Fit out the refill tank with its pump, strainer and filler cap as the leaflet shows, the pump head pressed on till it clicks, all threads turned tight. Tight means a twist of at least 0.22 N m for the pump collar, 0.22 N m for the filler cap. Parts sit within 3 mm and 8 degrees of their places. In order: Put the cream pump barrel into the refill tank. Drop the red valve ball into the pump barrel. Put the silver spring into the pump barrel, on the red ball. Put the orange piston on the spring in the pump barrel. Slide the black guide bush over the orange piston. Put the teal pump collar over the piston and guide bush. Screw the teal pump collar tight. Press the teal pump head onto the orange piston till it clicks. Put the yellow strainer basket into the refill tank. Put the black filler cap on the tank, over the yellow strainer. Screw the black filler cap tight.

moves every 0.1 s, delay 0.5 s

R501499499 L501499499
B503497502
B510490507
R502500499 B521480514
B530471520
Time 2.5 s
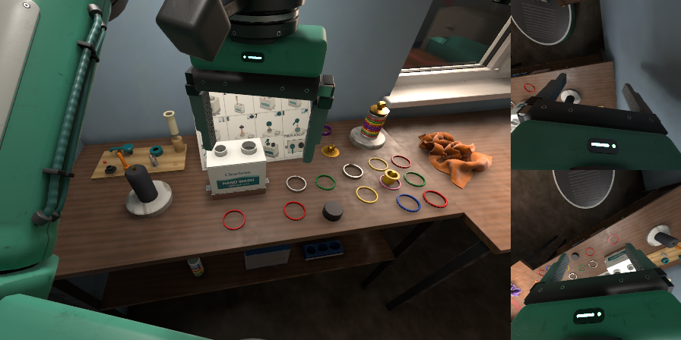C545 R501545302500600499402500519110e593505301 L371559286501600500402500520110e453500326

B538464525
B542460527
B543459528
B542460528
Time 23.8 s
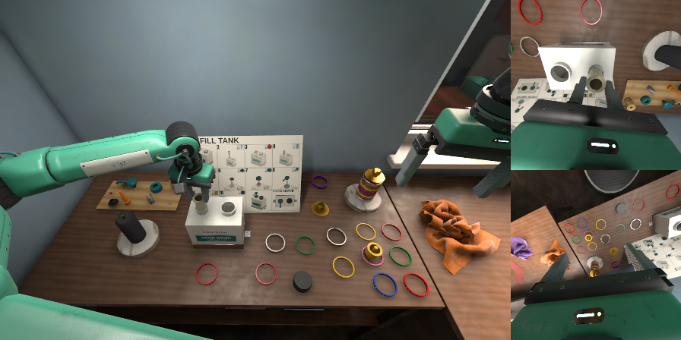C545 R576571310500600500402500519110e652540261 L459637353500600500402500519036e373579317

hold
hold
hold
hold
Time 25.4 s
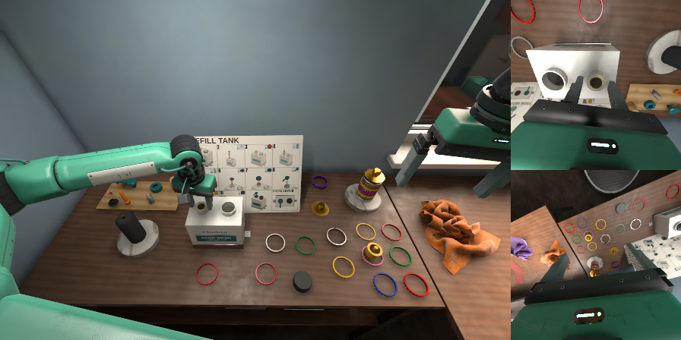C545 R576571310500600500402500519110e652540261 L459641353500600500402500518048e373581317

L451508518500492500500
L452509518500492501500
L452509518500492501500
L452508519500492500500
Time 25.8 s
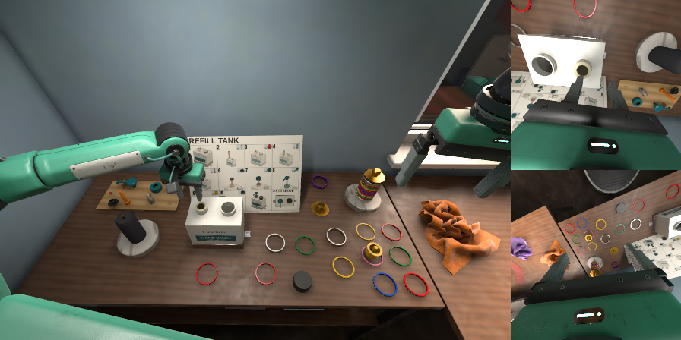C545 R576571310500600500402500519110e652540261 L447637359500600500400500508048e366577311

L452508519501492500500
L452509518501492500500e494495492
L452508518500492500500
L452507518500492501500
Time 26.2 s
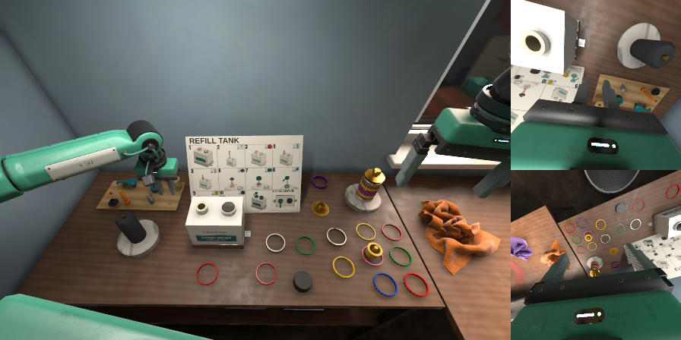C545 R576571310500600500402500519110e652540261 L426641367500600500400500496026e359575303

L452509518501492501500
L453508519501492501500
L453508519500492500500
L453508518500492500500
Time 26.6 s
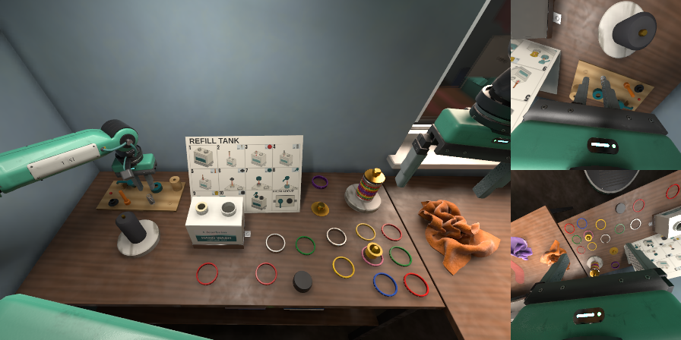C545 R576571310500600500402500519110e652541261 L405646376501600500401501484026e356573298

L452508518501492501500
L453509518501492501500
L454510518500492501500
L459513516500492501500
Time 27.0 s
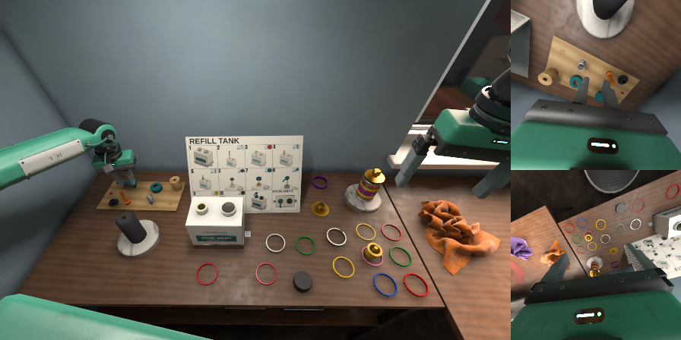C545 R576572310500600500402500519110e652541261 L384650385501600500404500472026e356574298

L466515514501493501500
L478514508501495501500
L490510503
L498505500
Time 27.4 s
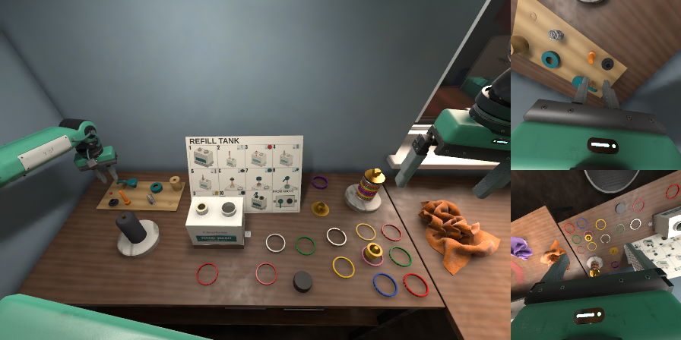C545 R576571310500600500402500519110e653541261 L363655394500600499408500460026e360577303

hold
hold
hold
L501498499500499500500
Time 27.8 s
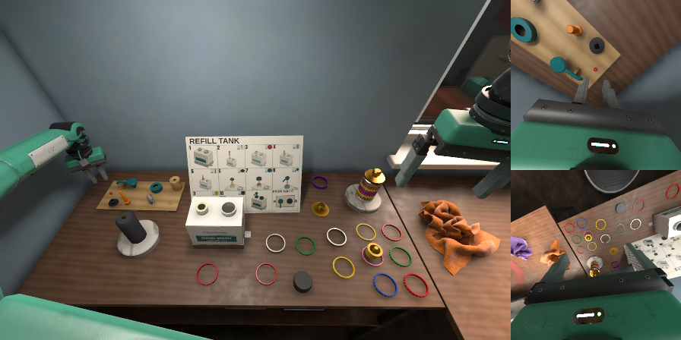C545 R576572309500600500402500519110e653540261 L353661398500600500411500453026e366581309

hold
L501501500
L501506501
L502515501
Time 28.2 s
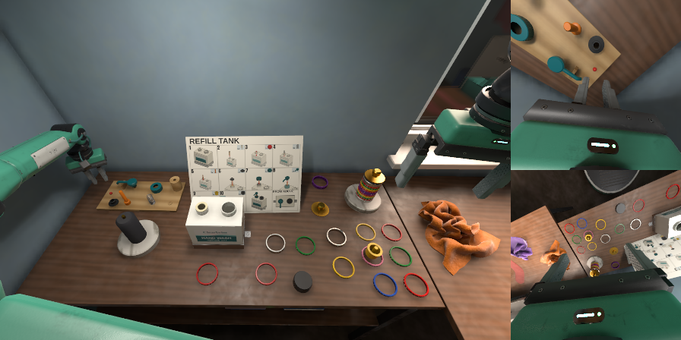C545 R576571310500600500402500519110e652540261 L352662398500600500411500454026e366581309

L502526500
L501532500
L501533500
L501528499
